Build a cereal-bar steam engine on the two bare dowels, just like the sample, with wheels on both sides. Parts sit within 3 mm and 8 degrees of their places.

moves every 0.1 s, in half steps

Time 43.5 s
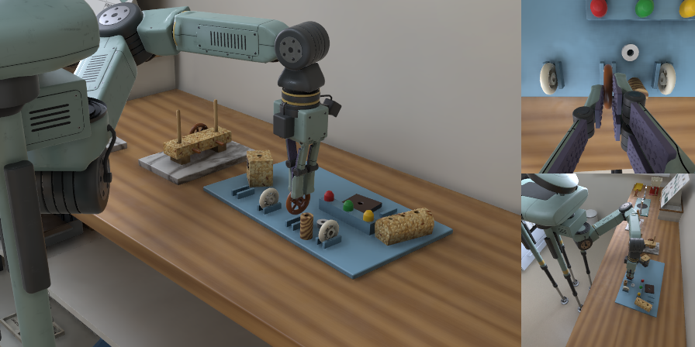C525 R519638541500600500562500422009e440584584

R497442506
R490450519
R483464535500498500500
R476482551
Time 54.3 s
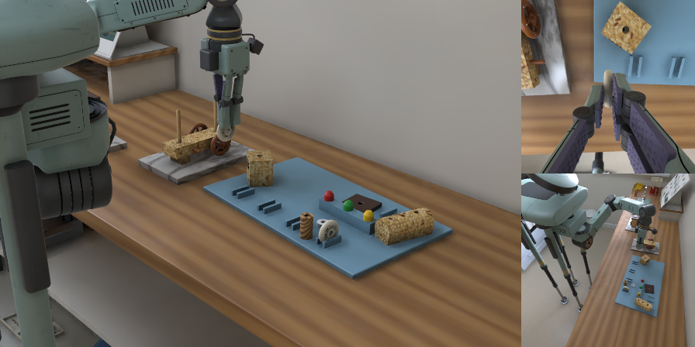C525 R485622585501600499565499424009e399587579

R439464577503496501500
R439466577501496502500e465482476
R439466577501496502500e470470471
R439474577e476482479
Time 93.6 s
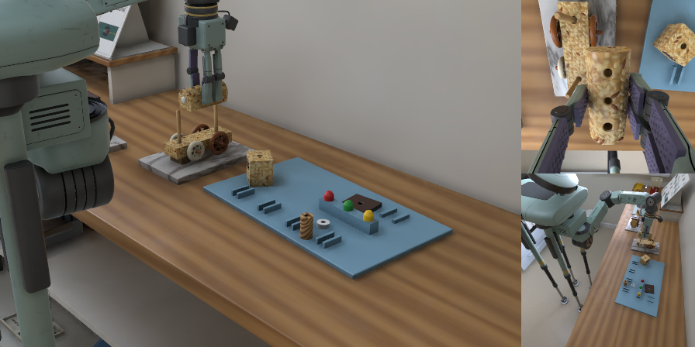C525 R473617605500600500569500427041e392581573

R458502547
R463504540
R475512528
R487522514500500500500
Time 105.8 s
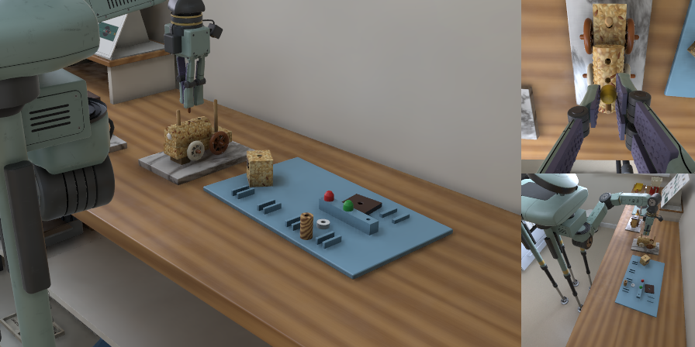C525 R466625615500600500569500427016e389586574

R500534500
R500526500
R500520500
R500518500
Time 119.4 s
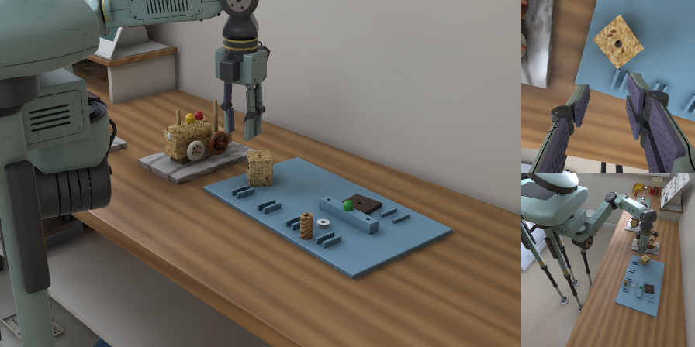C525 R495628578500600501584501446040e406579578

R555522408e564526530
R553522412
R553522412e575510517
R553522412e583522519
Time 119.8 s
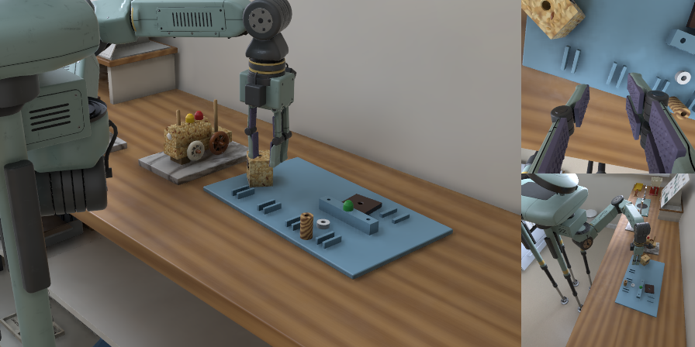C525 R507632557500600501584501446040e421582583

R553522412e584510509
R550520415e582496498
R543516426e577514501
R535516440e567524503
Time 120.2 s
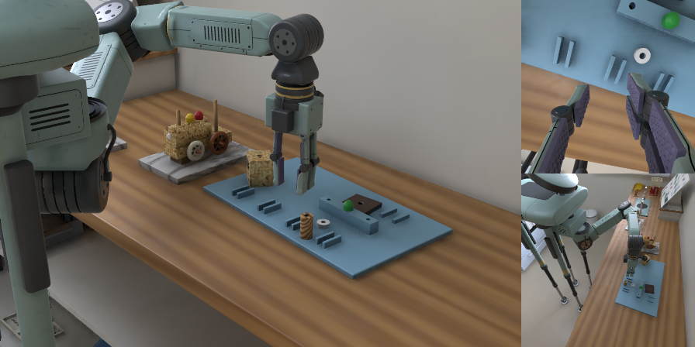C525 R517637539500600501584501446040e440584584

R528522453e553518499
R521528465
R514530476
R506526490
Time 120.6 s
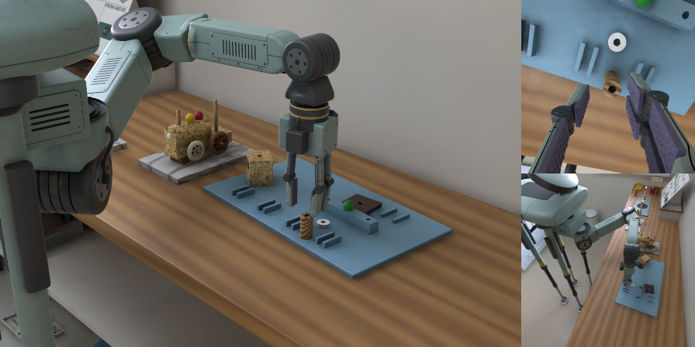C525 R522643531500600500584501446040e449587583

R501514497
R500504500
hold
hold
R500502500
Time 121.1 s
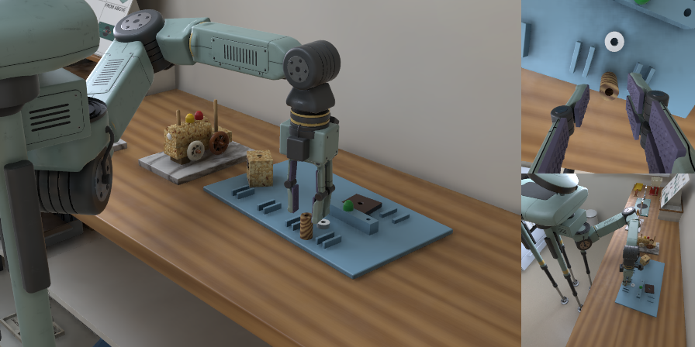C525 R523644530500600500584500446040e450588584

R500504500
R502506499
R502506499
R500504500
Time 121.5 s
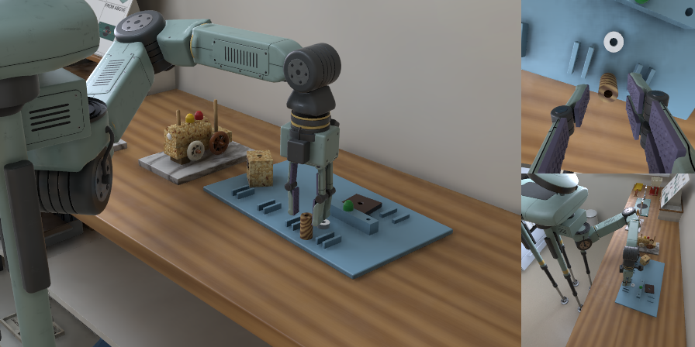C525 R523646530500600500584500446040e450588584

R500504500
R500506500
R500508500
R500508500
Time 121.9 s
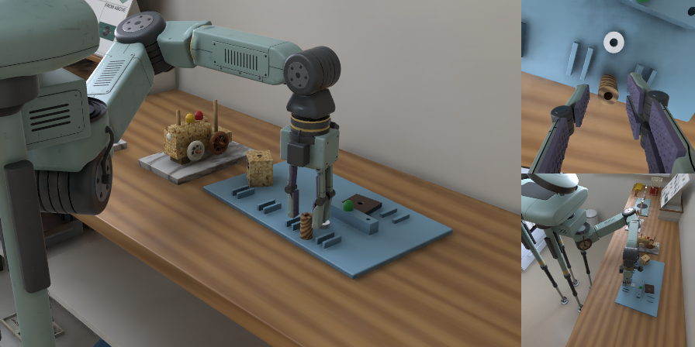C525 R523647530500600500584500446040e450589584

R500510500
R499510498
R499510498
R500506500
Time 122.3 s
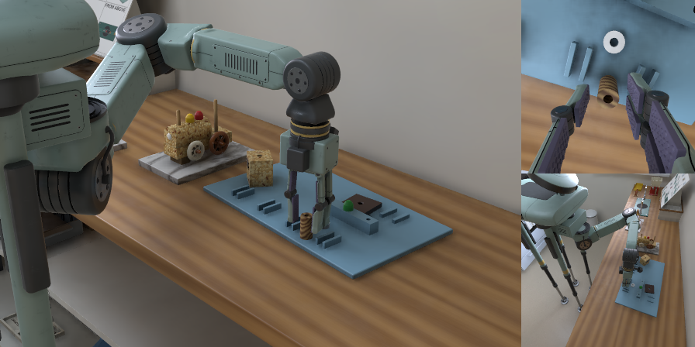C525 R523649530500600500584500446040e450590584

hold
hold
R500500500500500500476
hold
hold
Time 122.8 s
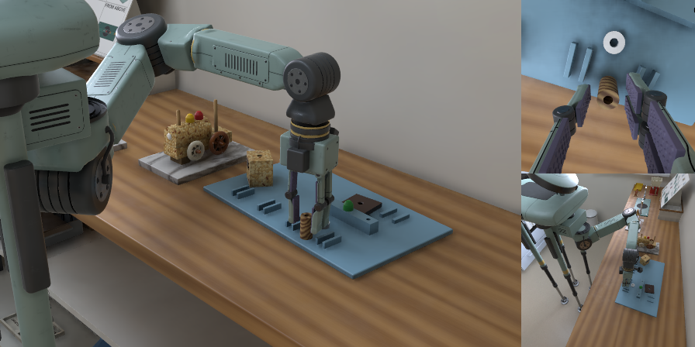C525 R523649530500600500584500446035e450590584

hold
hold
hold
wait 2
R500498500
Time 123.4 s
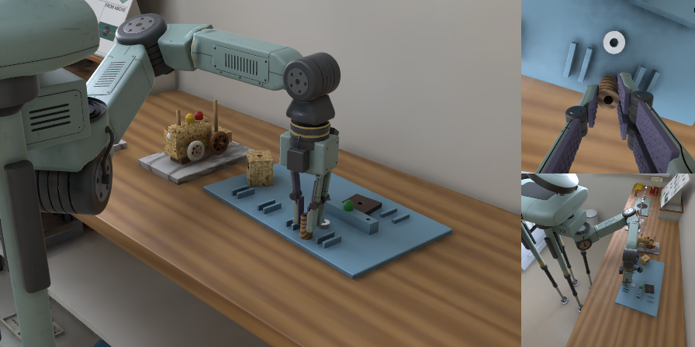C525 R523649530500600500584500446020e450590584

R500488500
R498478501
R496464505
R493456508
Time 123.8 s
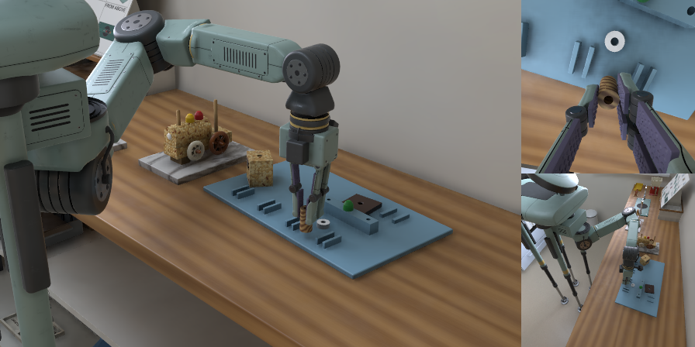C525 R522645531500600500584500446020e449588584

R484454521
R473462537
R460470551
R451476563
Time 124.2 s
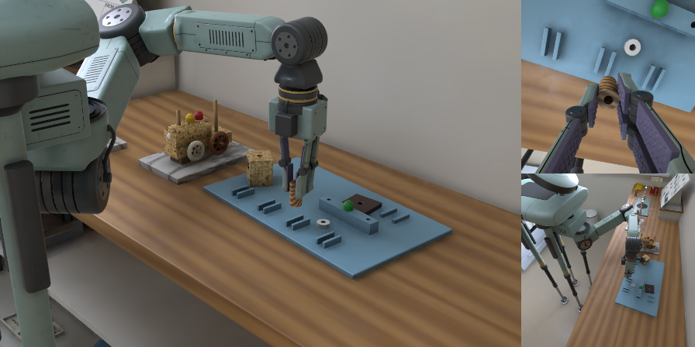C525 R517636538500600500584500446020e440586584

R443476573e418518511
R436476581
R434474585
R435474584e411498487
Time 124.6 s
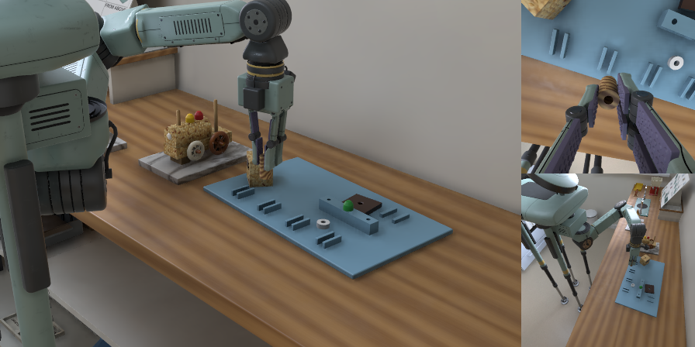C525 R503630555501600500584499446020e420590586

R436474581e412484477
R436474581e422494478
R437474583e427488473
R435474584e431482469
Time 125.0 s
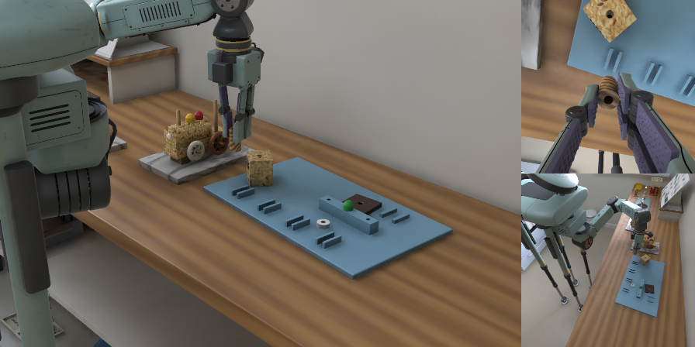C525 R489625573500600500584499446020e402588581

R435474584e440492472
R435474584e452500477
R435474584e457482470
R438474580e462478471
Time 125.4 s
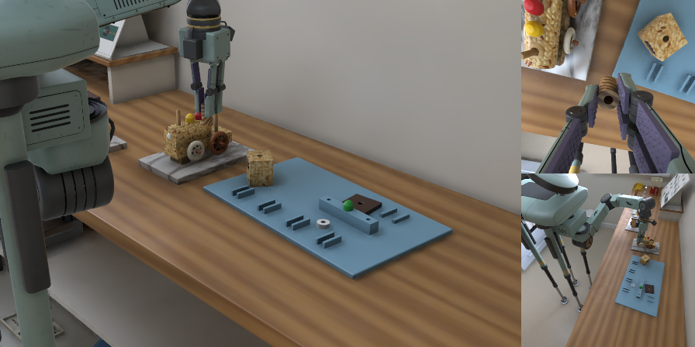C525 R475619592500600499584499446020e390586574

R445478572
R453482562
R467488542
R478492526
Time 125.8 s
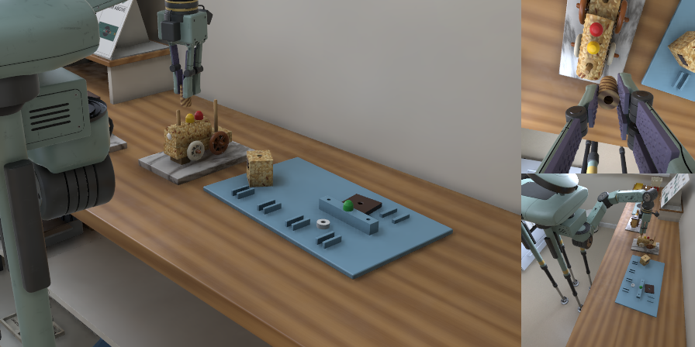C525 R464615605500600500584499446020e386585572

R491496512
hold
hold
hold
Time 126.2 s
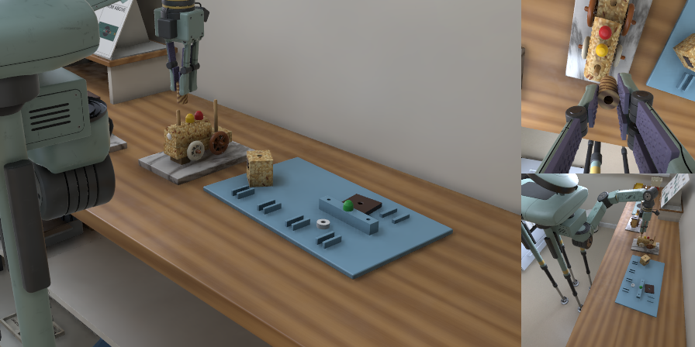C525 R463614607500600500584500446020e386585572

R500500500
R498500501
R493502508
R487504517
R487514517
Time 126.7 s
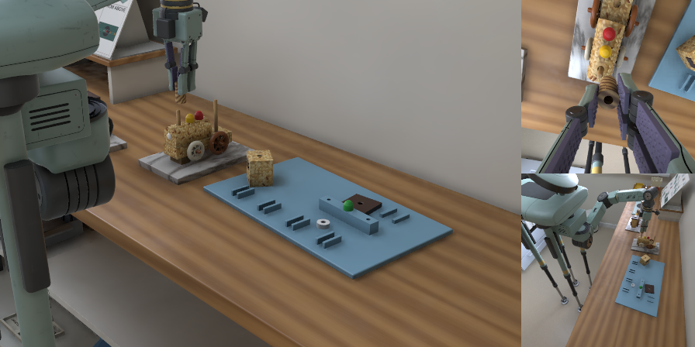C525 R462615608500600500584500446020e385585572

R489522513e491498492
R495524507e491490489
R498520501e492490491
R500522500e493498495
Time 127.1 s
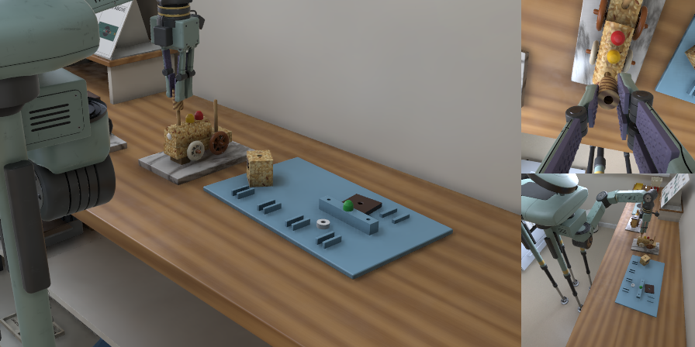C525 R460619610500600500584500446020e384584570

R500524500
R500528500
R500532500
R500526500
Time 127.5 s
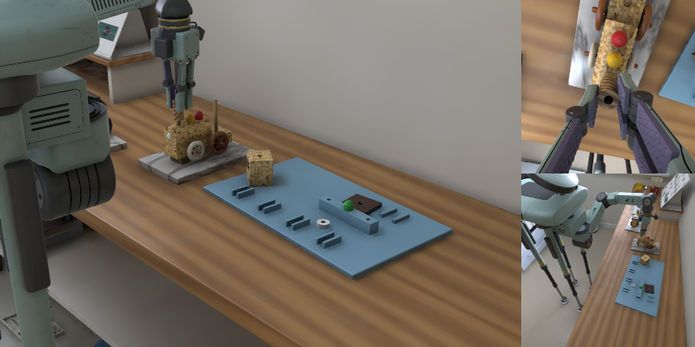C525 R460625610500600500584500446020e382587570

R500516500
R500508500
hold
hold
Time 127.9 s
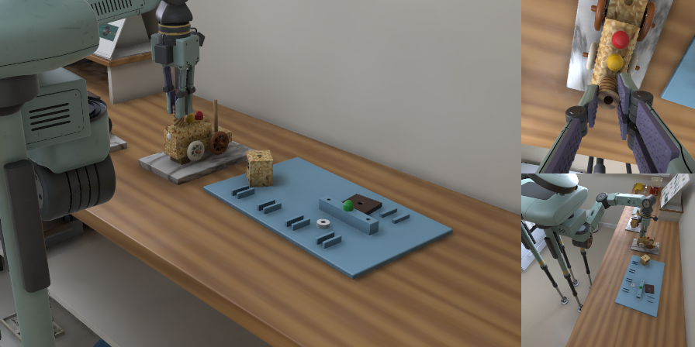C525 R460628610500600500584500446020e382588570

R500502500500500500513
hold
hold
hold
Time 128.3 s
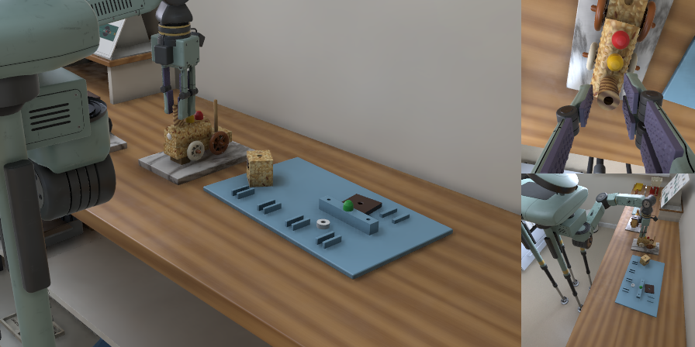C525 R460628610500600500584500446033e382588570

hold
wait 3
R500484500
R500468500
R505454497500498500500
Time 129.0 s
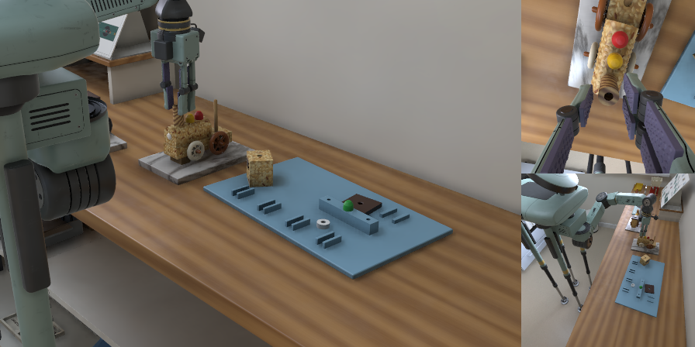C525 R460624610500600500584500446033e382586570

R512448493500496500533
R525462488500488500500
R539484480500480500500e529492513
R553502472500474500500e532498519
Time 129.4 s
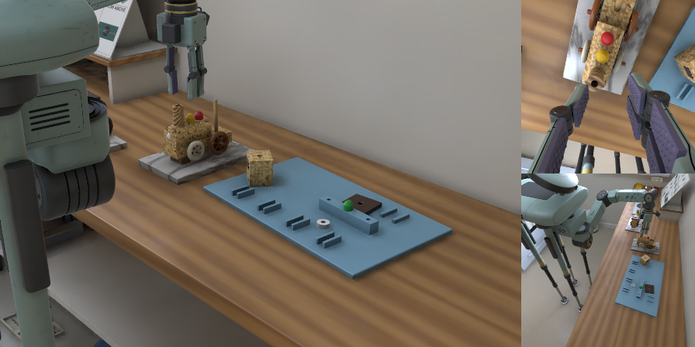C525 R466617607500600500589500454046e387582571

R564514467500470500500e538500522
R571526463500466500500e544500523
R578536459499464498500
R578544459499464498500
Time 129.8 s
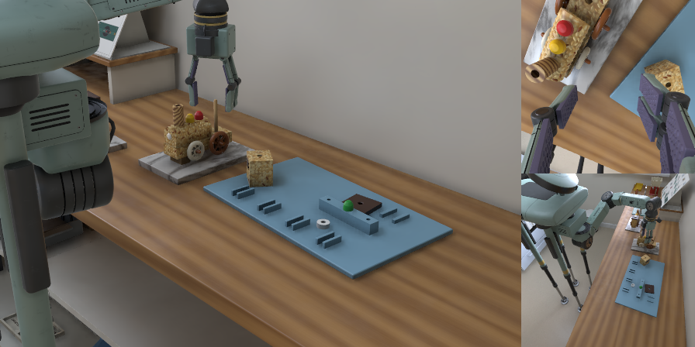C525 R481622600500600500597500477066e396581575

R580550458500462500500
R570546461500466500500e553518527
R563542466499468498500e549530529
R550544475499474498500e538522522
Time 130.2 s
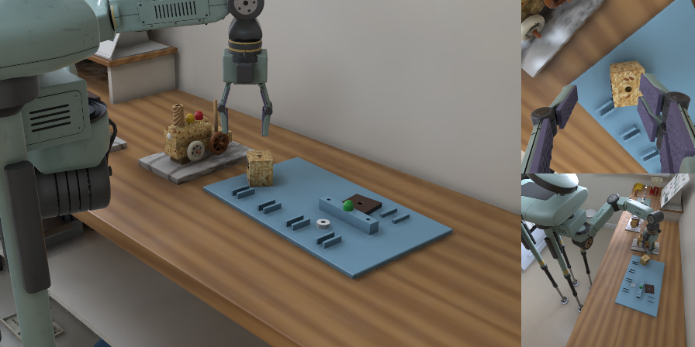C525 R497632591500600500600500503066e408583581

R537546481502482499500
R522540487502490499500
R510530494
R502516499
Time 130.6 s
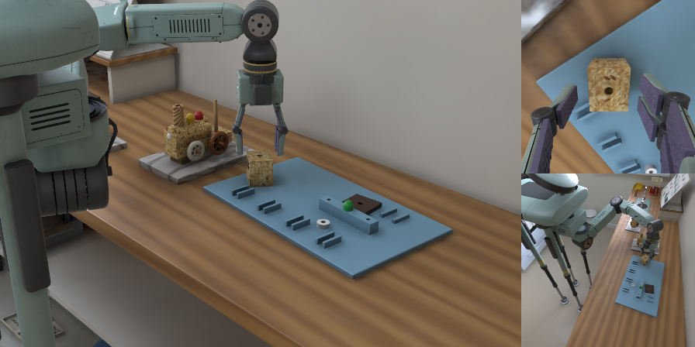C525 R502641588500600500599500513066e412586583

R500504500499500498500
hold
hold
hold
R500504500
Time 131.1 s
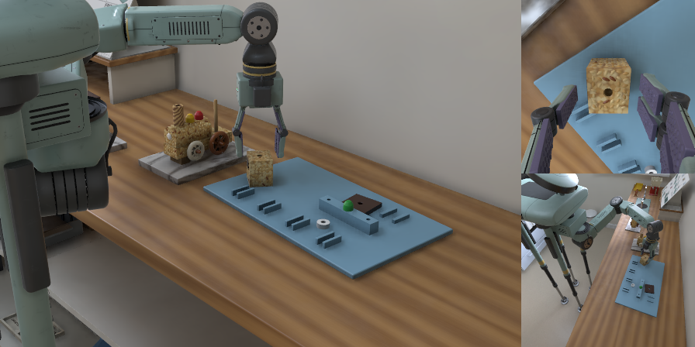C525 R502641588500600500599500513066e412586583

R500506500
R500508500
R500506500
R500504500
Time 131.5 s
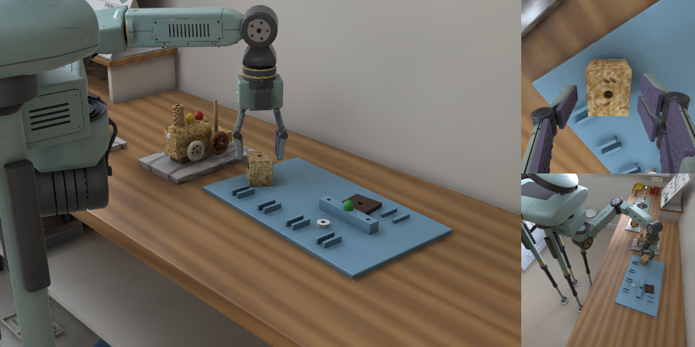C525 R502643588500600500599500513066e412587583

R500506500
R500508500
R500510500
R500510500
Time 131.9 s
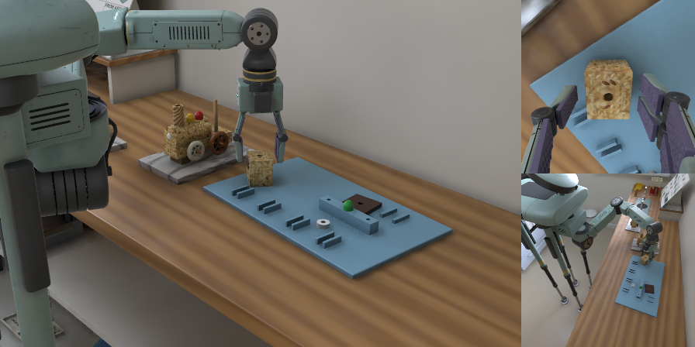C525 R502644588500600500599500513066e412588584

R500510500
R500510500
R500510500
R500510500
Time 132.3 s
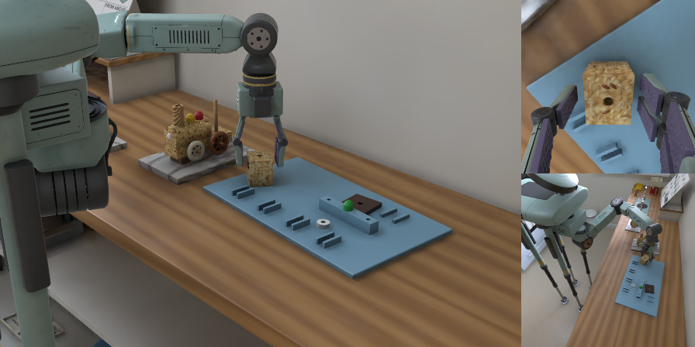C525 R502647588500600500599500513066e412588584

R500510500
hold
hold
hold
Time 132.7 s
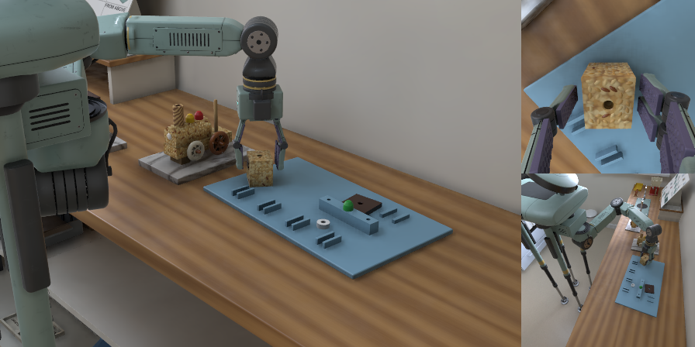C525 R502648588500600500599500513066e412589584

R499500498500500500476
hold
R500500500
hold
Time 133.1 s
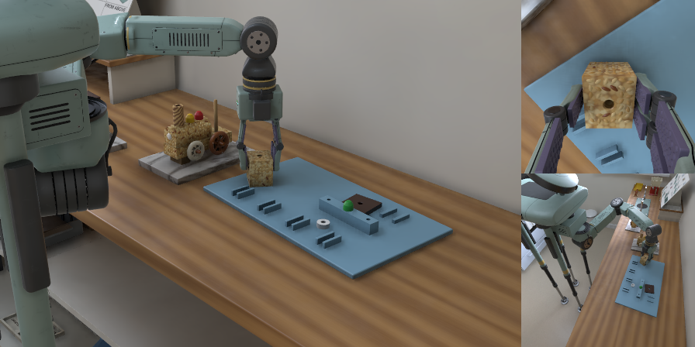C525 R502648588500600500599500513046e412589584

hold
hold
hold
hold
R500494500
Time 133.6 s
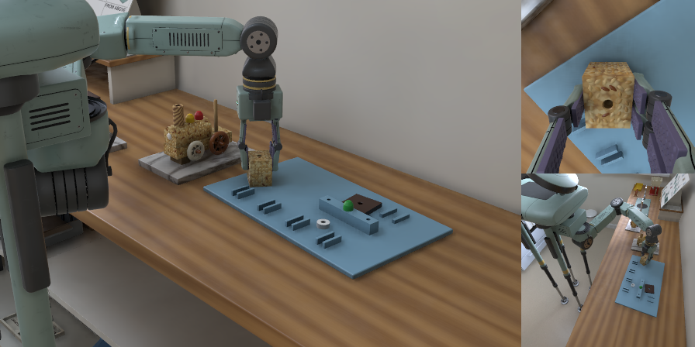C525 R502648588500600500599500513044e412589584

R500484500
R500470500
R499454503500502500500
R496448509500510500500
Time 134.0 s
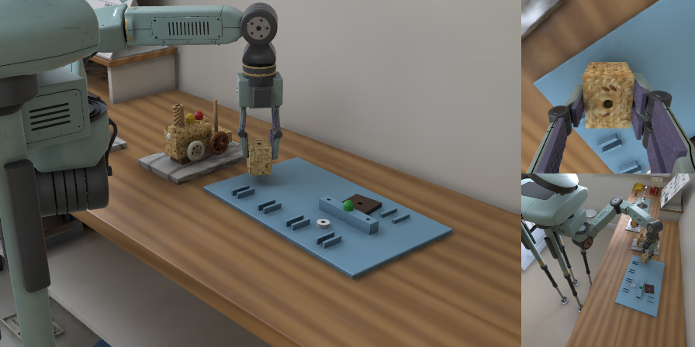C525 R502640588500600500599500511044e412586583

R489452518500520500500
R483458526500528500500
R480464533500532500500
R479470535501534502500
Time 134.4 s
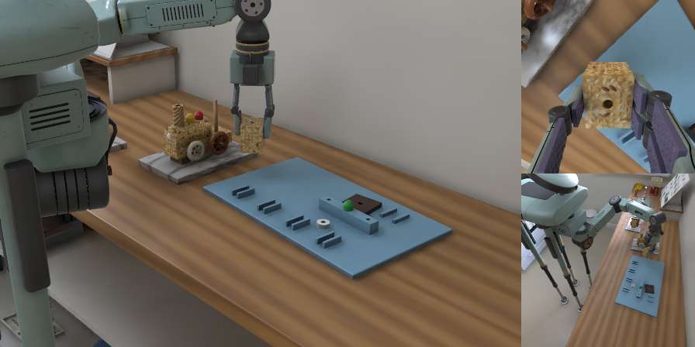C525 R498631594500600500599500490044e410585582

R480470537501538502500
R480470537500538500500
R477470536500538500500
R477470536500538500500
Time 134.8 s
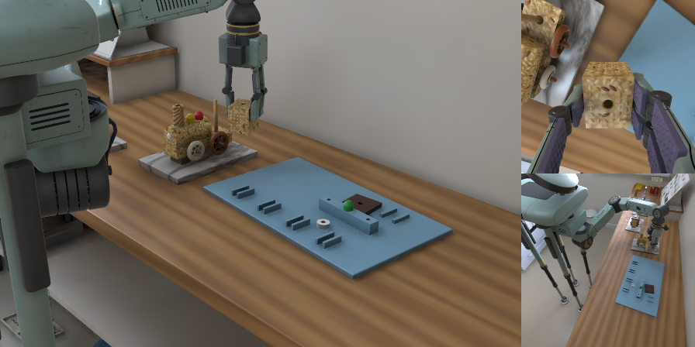C525 R494625602500600500592500461044e408586582

R479470535500538500500
R479470535500536500500
R480472533501536502500
R483474531501532502500
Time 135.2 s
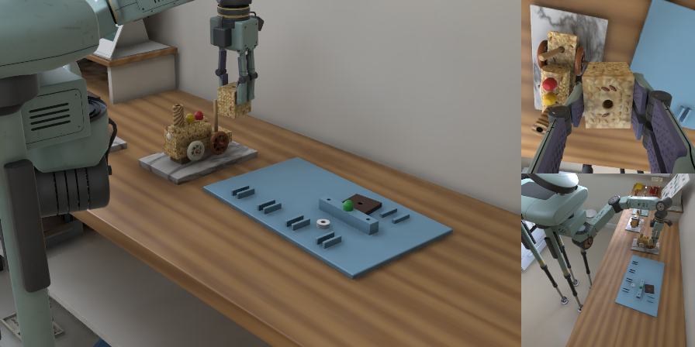C525 R489618610500600500578500438044e408586582

R486478524500526500500
R489484518502518499500
R492490514502512499500
R492492514501508502500
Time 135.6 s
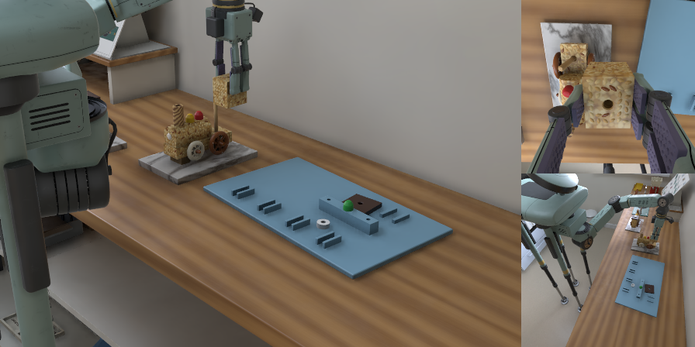C525 R487615614500600500570500428044e408586582

R488490519
R486488524500502500500e499486494
R486490524e497480490
R489494518e498484492
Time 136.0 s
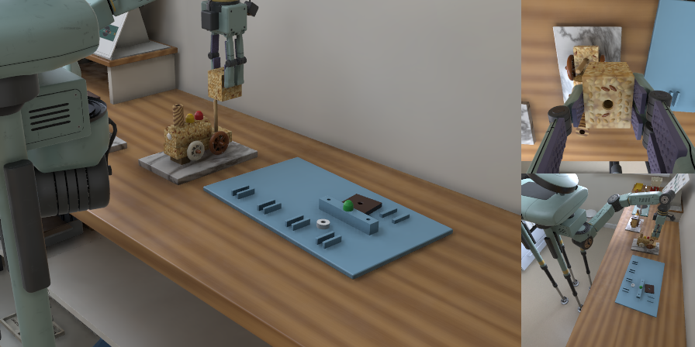C525 R484613619500600500568500427044e408583581

R495496507
hold
hold
hold
R493500511
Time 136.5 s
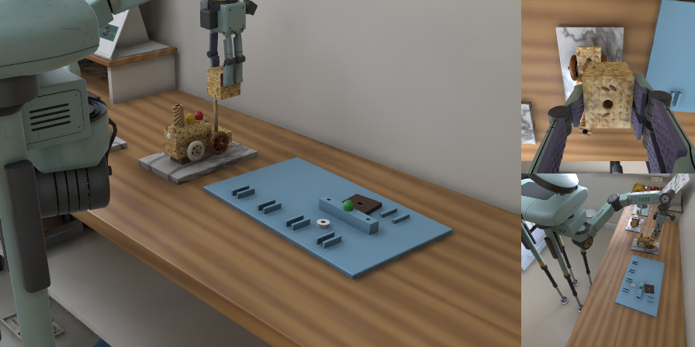C525 R484613619500600500568500427044e408582580

R485500525
R478504534
R479508535
R485516525
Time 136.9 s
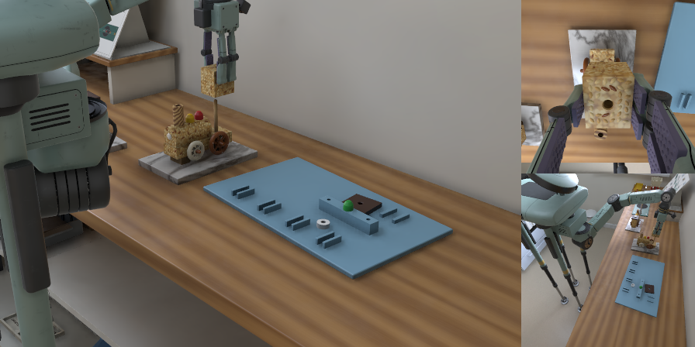C525 R480613626500600500569500427044e408584581

R493526511
R498528504
R500524500
R500526500
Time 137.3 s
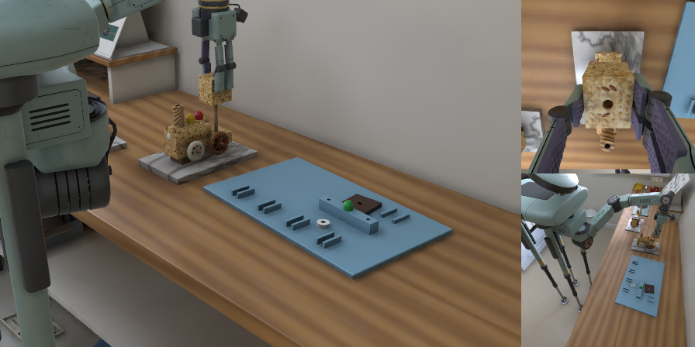C525 R479619627500600500569500427044e406586581

R500534500
R500544500
R500550500
R500552500
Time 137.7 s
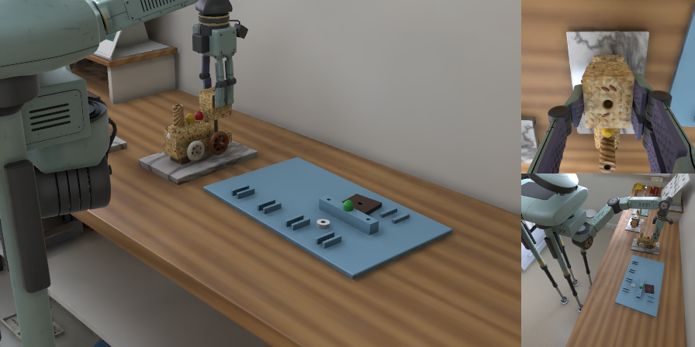C525 R479628627500600500568500427044e404591582

R500546500
R500532500
R500520500
hold
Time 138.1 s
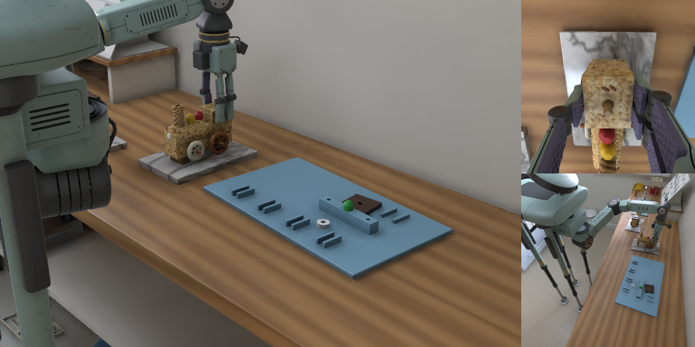C525 R479636627500600500568500427044e402594583

R500502500
hold
hold
R500502500500500500514
hold
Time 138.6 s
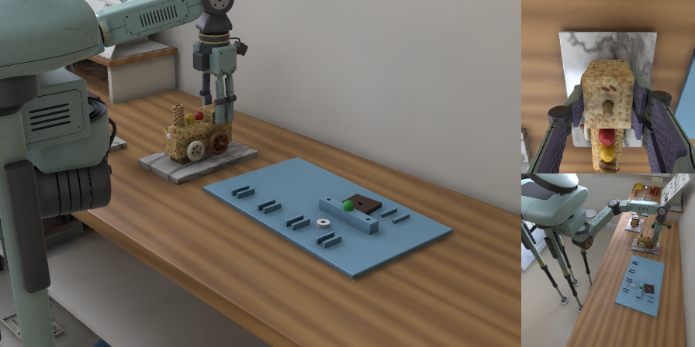C525 R479636627500600500568500427045e402594583

hold
hold
hold
hold
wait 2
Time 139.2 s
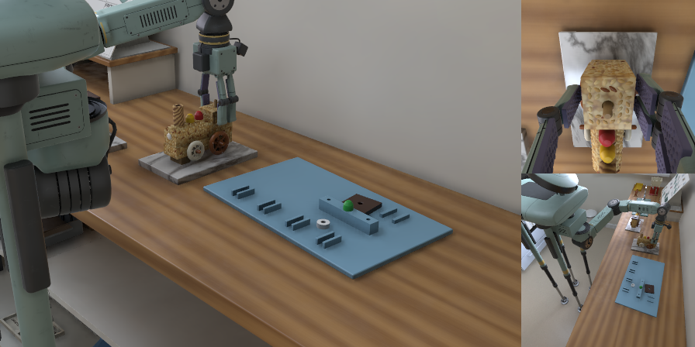C525 R479636627500600500568500427058e402595583

R500486500
R500470500
R500452500
R502440499
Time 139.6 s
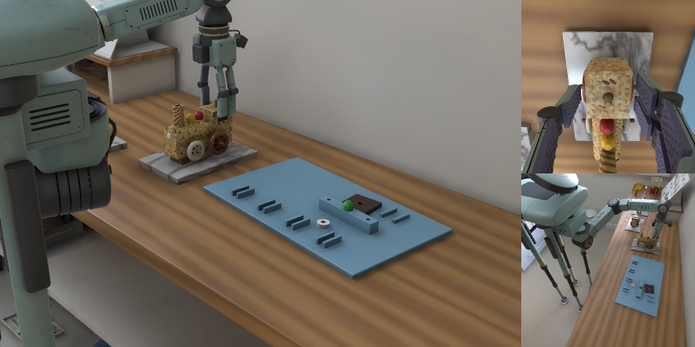C525 R479630627500600500568500427058e403592582

R506438494
R512448488500500500506
R522468478
R534488466500498500500
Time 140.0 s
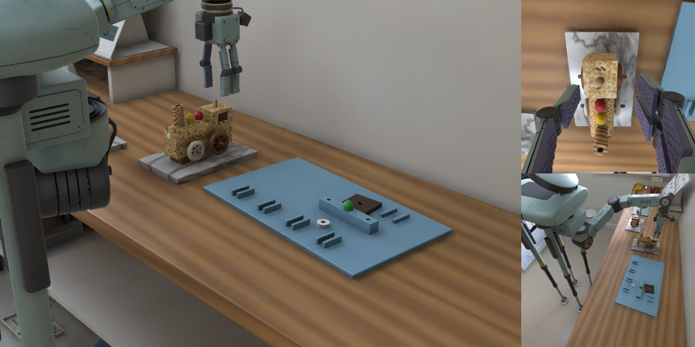C525 R481619625500600500569500427063e407586581

R547506457
R558514445500498500500
R565520437
R573524430500498500500
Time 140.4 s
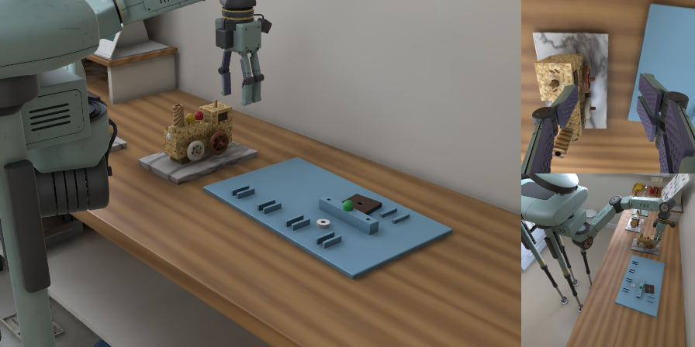C525 R493622613500600500570500428064e412585582

R576524428500496500500
R576524428
R574524429497498499500
R574522429499498498500
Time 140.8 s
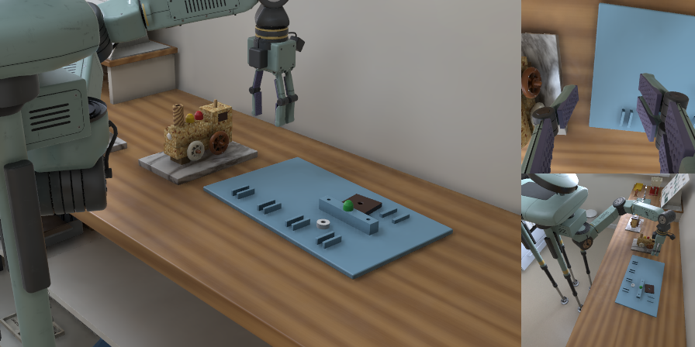C525 R510627597500600500571500430064e423585584

R573522430500496500500
R576524428
R574524429499498498500
R573522430499498498500e568508497
